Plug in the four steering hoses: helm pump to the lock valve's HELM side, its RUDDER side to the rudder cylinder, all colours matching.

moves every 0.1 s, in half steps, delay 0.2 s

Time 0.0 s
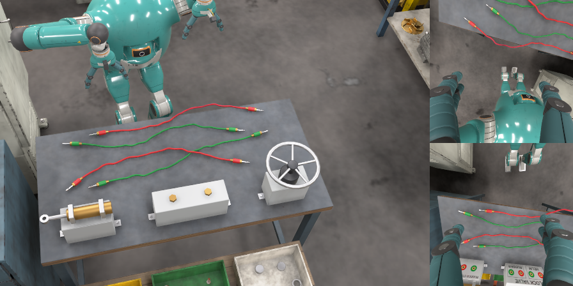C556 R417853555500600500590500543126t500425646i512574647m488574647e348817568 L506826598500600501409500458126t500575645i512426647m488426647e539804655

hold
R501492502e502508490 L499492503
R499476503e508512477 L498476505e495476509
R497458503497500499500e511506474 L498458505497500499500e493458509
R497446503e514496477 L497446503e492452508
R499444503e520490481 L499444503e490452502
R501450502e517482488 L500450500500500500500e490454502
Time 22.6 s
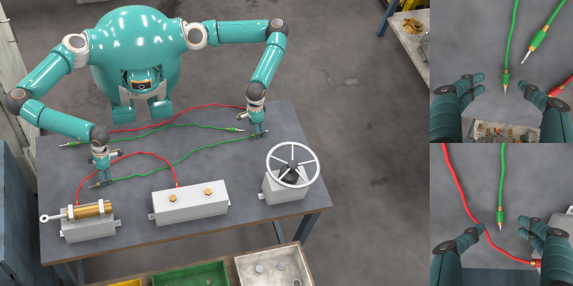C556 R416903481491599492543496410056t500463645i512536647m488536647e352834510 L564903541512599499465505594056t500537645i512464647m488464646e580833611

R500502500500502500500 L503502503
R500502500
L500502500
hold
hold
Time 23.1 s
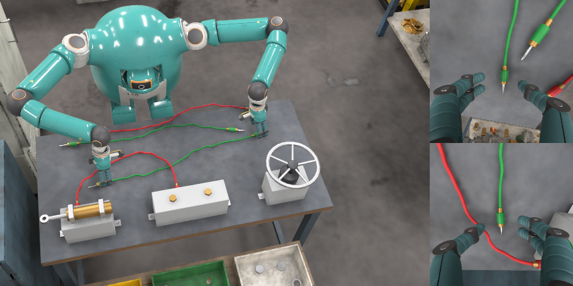C556 R417904481491599492540496409056t500463645i512536647m488536647e353835510 L566904542512599500462505592056t500537645i512464647m488464646e580832613

R500504500t500505500i500495500m500495500 L500502500t500495500i500505500m500505500
R501508502 L498508501
R501514502t500505500i500495500m500495500 L497516503t500495500i500505500m500505500
R501518502499500498500t500505500i500495500m500495500 L498520505t500495500i500505500m500505500
R499522503t500505500i500495500m500495500 L498524505500498500500t500495500i500505500m500505500
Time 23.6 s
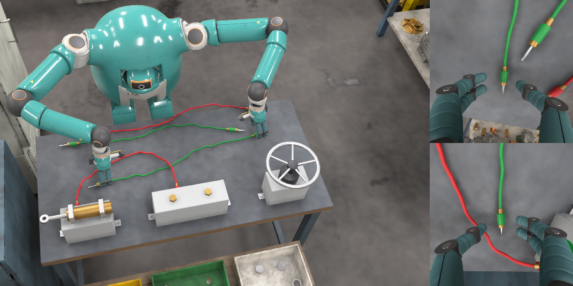C556 R417905481491599492540496409049t500467646i512532647m488532647e353835509 L566905543512599499462505593049t500533645i512468647m488468646e580832613

R499524503t500505500i500495500m500495500 L497524503t500495500i500505500m500505500
R501526502500502500500t500505500i500495500m500495500 L498524501t500495500i500505500m500505500
R501524502t500505500i500495500m500495500 L498524501t500495500i500505500m500505500
R500516500t500505500i500495500m500495500 L500518500t500495500i500505500m500505500
R500512500t500505500i500495500m500495500 L500512500t500495500i500505500m500505500
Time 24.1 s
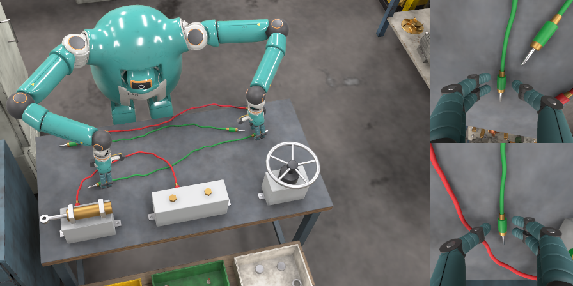C556 R417912482491599492540496408034t500474646i512525647m488525647e353838509 L565912544512599500462505592034t500526645i512475647m488475646e580834613

R500510500t500505500i500495500m500495500 L501508502t500495500i500505500m500504500
R500508500t500505500i500495500m500495500 L501508502t500495500i500505500m500505500
R500506500t500505500i500495500m500495500 L500508500t500495500i500505500m500504500
R500506500t500505500i500495500m500495500 L500508500t500495500i500505500m500505500
R500506500t500505500i500495500m500495500 L500506500t500495500i500505500m500505500
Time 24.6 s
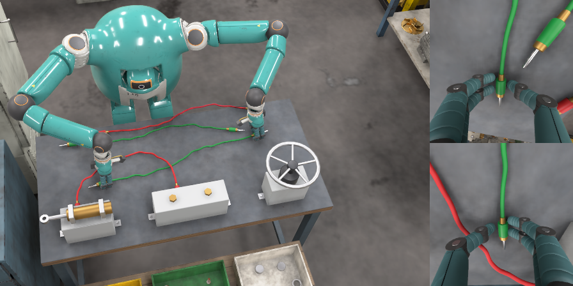C556 R417915482491599492540496408019t500482646i512518647m488518647e353840509 L565915544512599500461505592019t500518645i512482647m488482646e580836612

R500508500t500501500i500495500m500499500 L500508500t500498500i500505500m500500501
Ri500497500 L502510499t500499500i500501500m500501500
R502510499t500513495i500491496m500489496 Lt500488495i500510496m500510496
Rt500525488i500482492m500480492 Lt500476488i500518491m500520491
Rt500532481i500475487m500474487 Lt500469481i500525487m500526487
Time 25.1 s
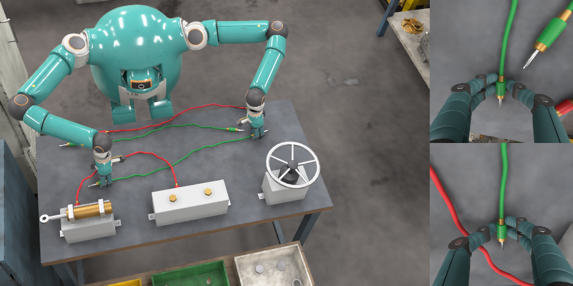C556 R417915482491599491540495408014t500484646i512514647m488516647e353840509 L565915544512599499462505592014t500516645i512486647m488484647e580836612

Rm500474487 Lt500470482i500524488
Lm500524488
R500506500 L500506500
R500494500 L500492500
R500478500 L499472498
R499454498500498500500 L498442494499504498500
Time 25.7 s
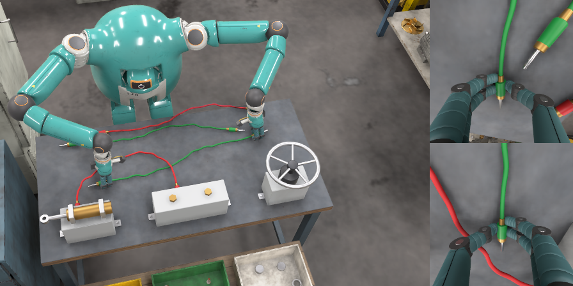C556 R417915482491599491540496408009t500487644i512512646m488514646e353841509 L565915544512599499461505592009t500513644i512488646m488485646e580836612

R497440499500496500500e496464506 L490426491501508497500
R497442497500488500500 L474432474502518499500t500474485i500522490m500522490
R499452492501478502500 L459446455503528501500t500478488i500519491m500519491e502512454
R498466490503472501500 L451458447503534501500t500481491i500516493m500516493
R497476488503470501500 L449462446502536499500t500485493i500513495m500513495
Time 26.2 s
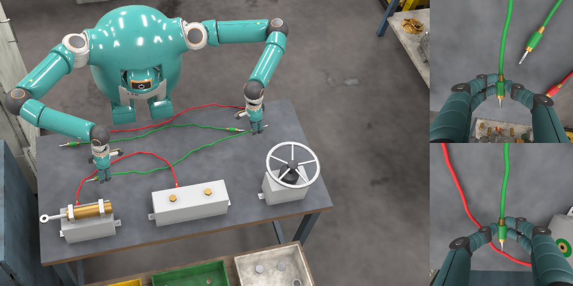C556 R416903481492599491546496411009t500487644i512512646m488514646e352834510 L561900540513599499471505596008t500512644i512488646m488486646e580833611

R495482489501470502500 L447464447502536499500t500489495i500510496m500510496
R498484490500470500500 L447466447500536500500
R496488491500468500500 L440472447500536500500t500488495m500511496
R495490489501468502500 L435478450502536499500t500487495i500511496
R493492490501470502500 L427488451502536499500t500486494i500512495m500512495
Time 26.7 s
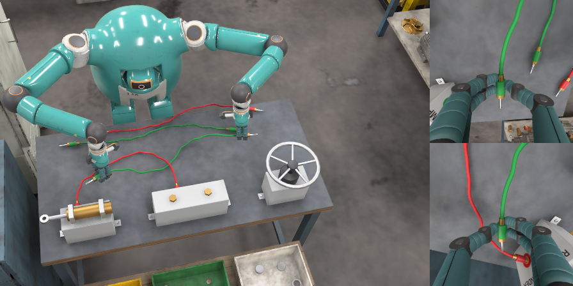C556 R416897478494599490569497427009t500487644i512512646m488514646e351832511 L547890525512599496504504600009t500513644i512488646m488485646e578839593

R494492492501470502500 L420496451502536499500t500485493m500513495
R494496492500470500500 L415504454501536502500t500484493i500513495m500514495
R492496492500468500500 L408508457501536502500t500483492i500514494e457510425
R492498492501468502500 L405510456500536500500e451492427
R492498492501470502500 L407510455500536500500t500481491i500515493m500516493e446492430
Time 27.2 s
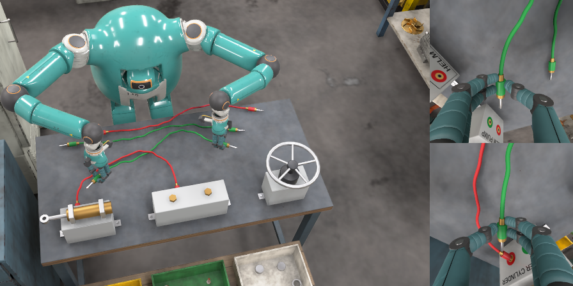C556 R414895476496599488587498450009t500487644i512512646m488514646e349832512 L526888512510599494538502593009t500513644i512488646m488486646e570844572

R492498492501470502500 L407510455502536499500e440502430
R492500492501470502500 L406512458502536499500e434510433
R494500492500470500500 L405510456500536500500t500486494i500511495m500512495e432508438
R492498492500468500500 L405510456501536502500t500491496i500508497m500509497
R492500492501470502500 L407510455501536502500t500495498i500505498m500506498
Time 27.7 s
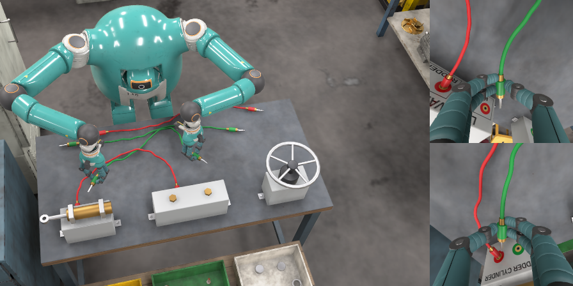C556 R412894474498599488597500478009t500487644i512512646m488514646e347832513 L500891500509599492567500575009t500512644i512488646m488485646e555845552

R494500492501470502500 L409508456500536500500t500496499i500503499m500504499
R494508492501470502500e498500501 L413512459500536500500
R494512492500472500500e498502501 L423516461500534500500t500493497i500505498m500506498
R498518490500474500500e498506501 L443522468500532500500
R498524490501476502500 L464526476500530500500
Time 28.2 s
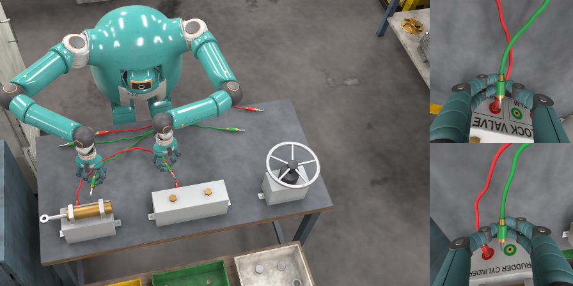C556 R411896471500599488600501506009t500487644i512512646m488514646e346832514 L476894488505599491588500548011t500514645i512488646m488485647e534846538

R501526491501478502500 L482532484501528502500
R501524493500484500500 L494532487501524502500m500507498
R500516496500488500500 L501522491500518500500
R501512497500492500500 L500514496500510500500
R501508497 L499510498500506500500
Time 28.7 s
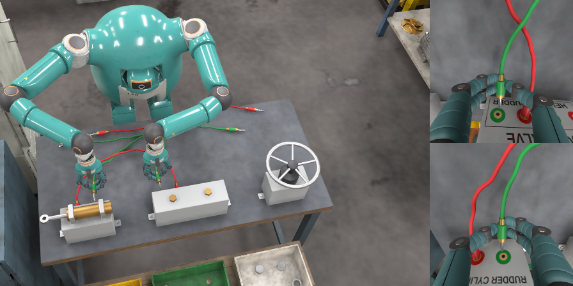C556 R411901469502599489597501525009t500487644i512512646m488514646e346835513 L469902482502600491597500524010t500514645i512488646m488485647e525849535

R499504498500498500500 L500506500
hold
hold
hold
R503500486 L504498485
R507500471501502502500 L507496471503500501500
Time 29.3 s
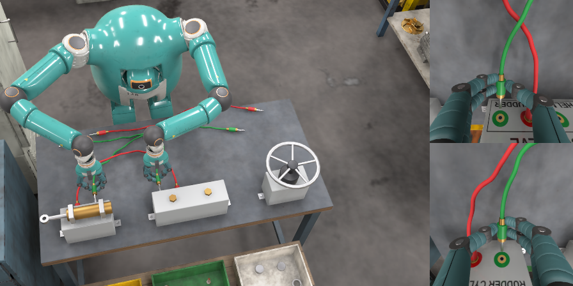C556 R411903469502599489596501528009t500487644i512512646m488514646e346836513 L469903482502600490598500520010t500514645i512488646m488485647e525850535

R508500468 L507496466
R506500473 L507498471
R505500481 L505498476
R504498483 L504498483
R503498488 L503500488
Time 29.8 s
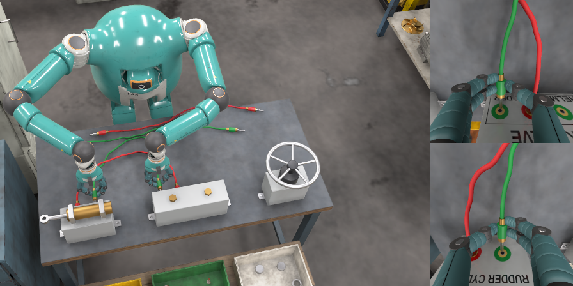C556 R412903462502599489596501527009t500487644i512512646m488514646e350837511 L470903476502600492598500520010t500514645i512488646m488486647e521850534

R502500490 L502500490
R500500496
hold
hold
hold
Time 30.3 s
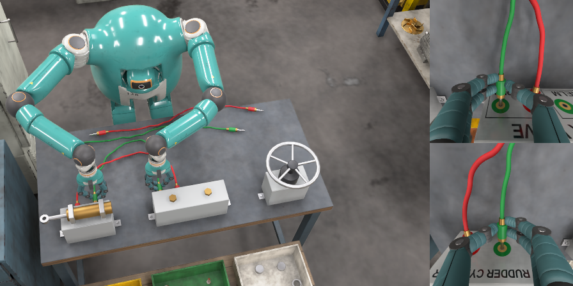C556 R413903460502599489596501528009t500487644i512512646m488514646e352838510 L471903473502600492598500520010t500514645i512488646m488485647e519849534

R501500493 L502502490
R504500483 L504500483
R504500479 L506500478
R504500474 L508502473t500492497i500507498m500508497
R505500472 L510502467
R505500472 L510504467t500490496i500508497m500509496
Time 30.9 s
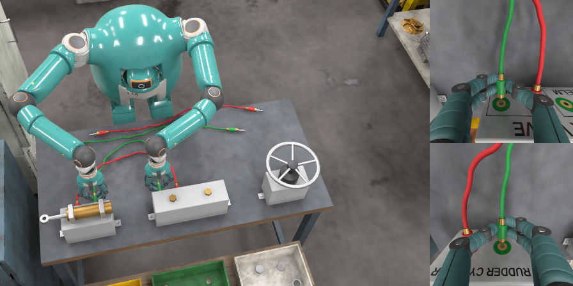C556 R413903458501599490596501528009t500487644i512512646m488515646e354838509 L471903471502600492598500519010t500514645i512488646m488486647e517849533

R507500466 L512504462497498499500
R508500462 L512504458t500488496i500509497m500509497
R506500467 L513506460t500487495m500509497
R504500479 L508510479t500490496m500505498
R502498490 L504510494t500495498i500506498m500501500
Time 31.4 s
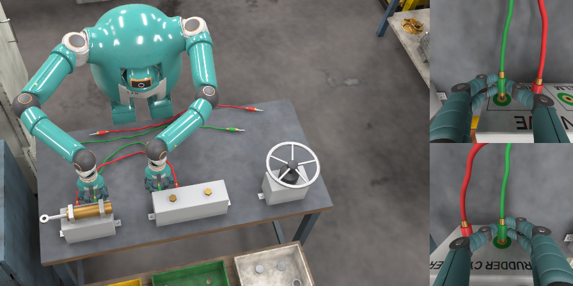C556 R414903454501600490596502528009t500487644i512512646m488515646e358839507 L472902467502600492598500519008t500513645i512487646m488489645e512848532

R500500496 L502512499t500497499i500504499m500499501
R499500503 L502512504
R498498505e493490503 L501510508
hold
L501510506
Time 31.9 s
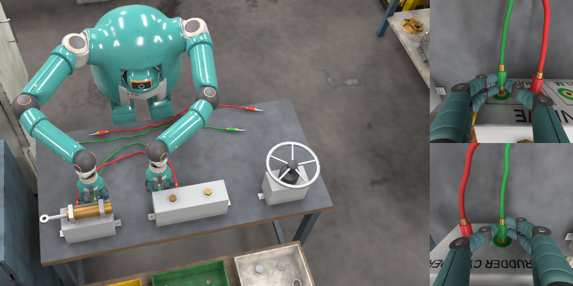C556 R414903454502599489596502528009t500487644i512512646m488515646e357839507 L472902466502600491598500520008t500513644i512486647m488489645e513848532

Lm500501499
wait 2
Lt500498499i500503499m500501500
Lt500501500i500501500m500500501
Lt500502500i500499500m500498500
Lt500503500i500497500m500497500
Lt500504500i500496500m500496500
Lt500506501i500494500m500493501
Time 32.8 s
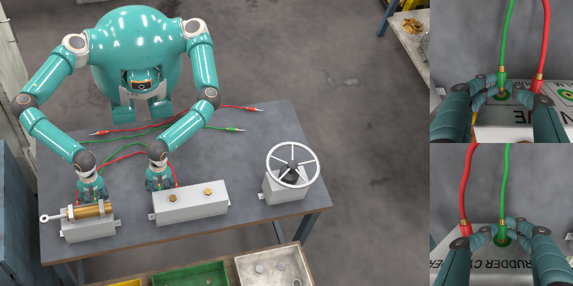C556 R414903454502599489596501528009t500487644i512512646m488515646e356838508 L472902466502600491598500520010t500514644i512485647m488488645e514848532

L501504502t500507501i500495500m500492501
Lt500504501i500497500
R499500507 Li500499500m500497501
hold
hold
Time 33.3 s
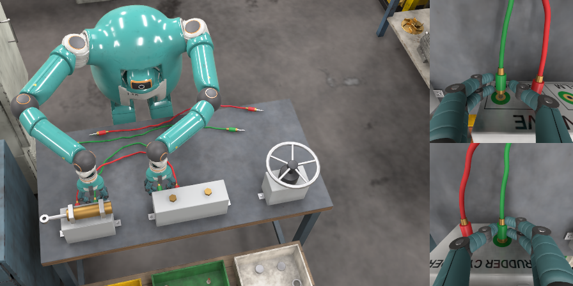C556 R414903454502599489596501528009t500487644i512512646m488515646e356838508 L472903467502600492598500520025t500522645i512479647m488479646e514849533

Lm500501500
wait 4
L499500503
hold
L499498503
hold
hold
L497500508498498501500
L496500515496498500500
L496500517496498500500
L498500516497496499500
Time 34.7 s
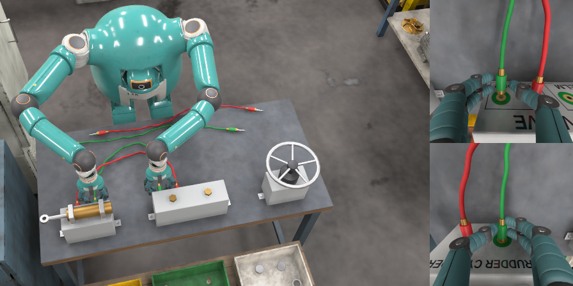C556 R414903454502599489596501528009t500487644i512512646m488515646e356838508 L472903468502600491598500520026t500522645i512479647m488479647e515849533

hold
hold
hold
hold
Lt500495500i500505500m500505500
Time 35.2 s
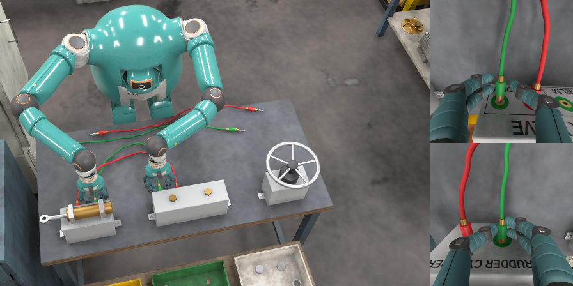C556 R414903454502599489596501528009t500487644i512512646m488515646e356838508 L471903470503599489597500523026t500522645i512479647m488479647e518850533

hold
Lt500495500i500506500m500505500
Lt500495500i500506500m500505500
Lt500495500i500506500m500505500
Lt500500499i500506500m500500499
Lt500498499i500501499m500502499
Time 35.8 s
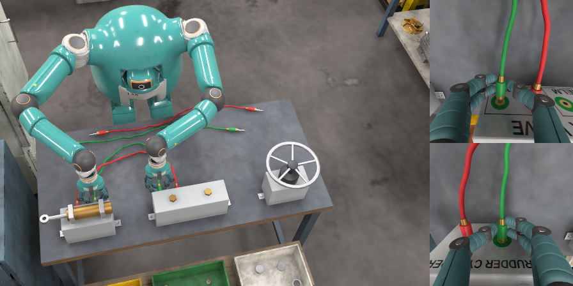C556 R414903454502599489596501528009t500487644i512512646m488515646e356838508 L471903470503599489597500522014t500516646i512486647m488484647e518850533

Lt500486494i500509496m500511496
Lt500474488i500517492m500520492
Li500518492
Lt500476488
Li500519491m500520491
Lt500476487
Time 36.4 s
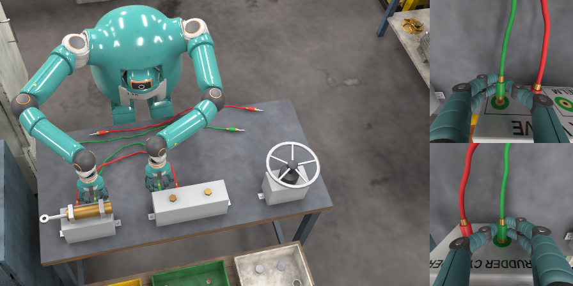C556 R414903454502599489596501528009t500487644i512512646m488515646e356838508 L471903470503599489597500522010t500513645i512488646m488485646e518850533

Lt500475487m500521491
Lt500475486i500520491
Li500520490m500522490
Lt500474485i500521490
L498498496t500473485m500523490
L502498488t500472484i500522489
L505498481t500471483i500523488m500525489
R498500505 L507498471t500469481i500525487m500526487
L510498463
L511500460
L508500473
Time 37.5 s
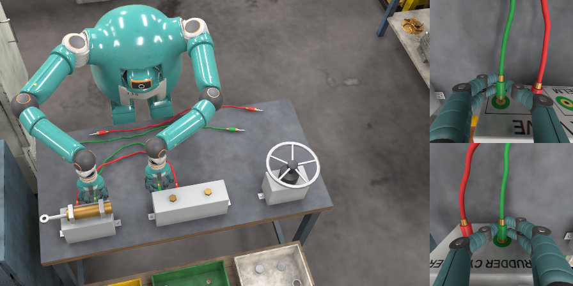C556 R414903454502599488596502528009t500487644i512512646m488515647e356838508 L471903469502600491598500522009t500513645i512488646m488486646e516849533

hold
L507500480
L504500489e511492500
L502500495
L500500500
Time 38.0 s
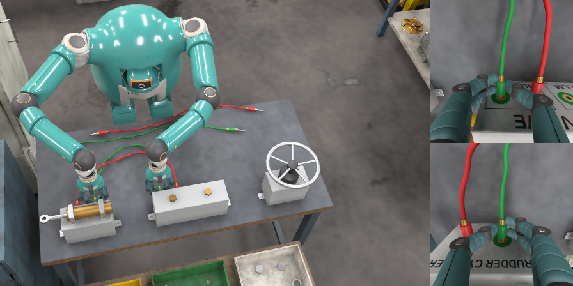C556 R414903454502599488596502528009t500487644i512512646m488515647e356838508 L472903467502600491598500522009t500513645i512488646m488486646e514849532

L498500501
hold
hold
L500500500
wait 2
Rt500526485i500480490m500478489 Lt500474485i500520490m500522490
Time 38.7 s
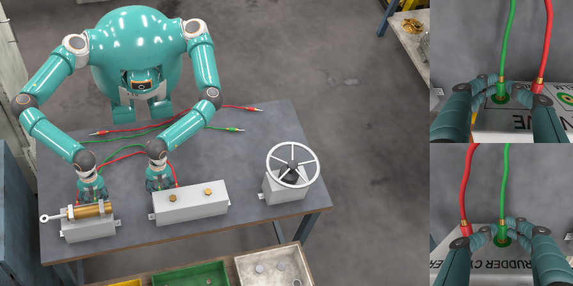C556 R414903454502599489596501528009t500487644i512512646m488515647e356838508 L472903467503599489597500522009t500513645i512488646m488486646e516848533

Rt500507495i500497497m500494496 Lt500492495i500503497m500505497
Rt500484501i500516501m500514500 Lt500515500i500483500m500486500
Rt500476501i500523501m500521500 Lt500523501i500478501m500479501
Rt500475502i500524501m500522501 Lt500525501i500476501m500478501
Rt500487500i500513500m500512500 Lt500514500i500487500m500488500
Rt500496500i500504500m500504500 Lt500504500
Li500499500
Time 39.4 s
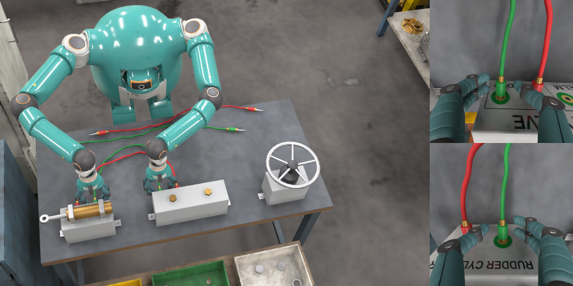C556 R414903454502599489596502527049t500467645i512532647m488533647e356838508 L472903467503599489597500522048t500533646i512469647m488468647e516848533

Rm500499500
Lm500501500
R500492504 L497494503
R498476512 L498482510
R495460524500506500500 L501466522500498500500
R490452537500516500500 L507454536500492500500
